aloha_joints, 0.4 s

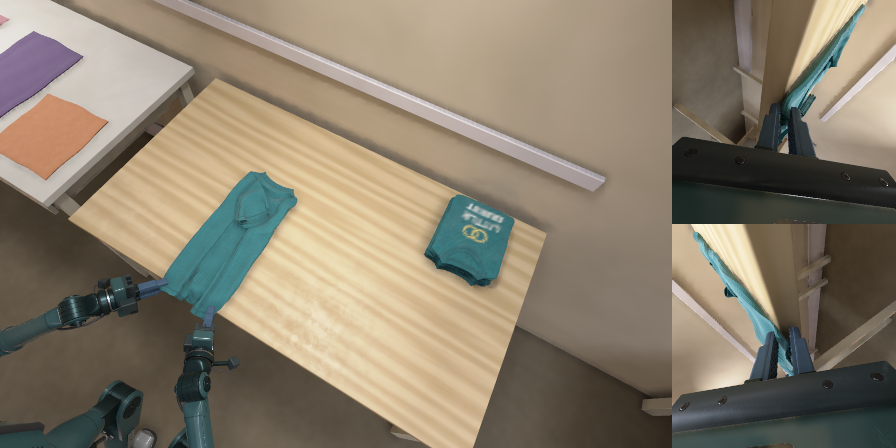R joints 12 27 -31 116 -159 44 114, 513 -82 803, 77 49 -41, -45 -2 -89, 16. L joints 13 29 -33 117 -161 41 118, 513 77 813, 78 -50 -36, 43 1 90, 12. Torso joints 297. Base. Camera 432 -480 1844, 42 20 -89, 48 -88 3
[0.233, 0.508, -0.575, 2.034, -2.805, 0.723, 2.067, 0.10, 0.215, 0.476, -0.538, 2.023, -2.777, 0.775, 1.991, 0.15, 0.297, 0.000, 0.000, 0.000]

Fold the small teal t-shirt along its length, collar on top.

[0.222, 0.507, -0.575, 2.032, -2.812, 0.714, 2.065, 0.05, 0.201, 0.472, -0.533, 2.016, -2.788, 0.740, 1.985, 0.06, 0.297, 0.000, 0.000, 0.000]
